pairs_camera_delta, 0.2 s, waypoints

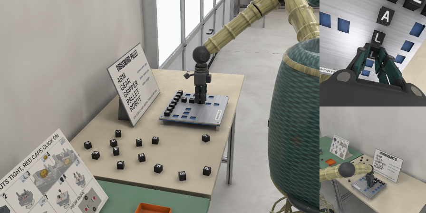R 208 -40 1827, 3 90 43, 30 -42 86, 25. Base. Camera 833, -4 -90 -43

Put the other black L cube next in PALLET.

position x=+0 y=+0 z=+0 grip=+15 | base forward=+0 left=+0 turn_left=+0.0
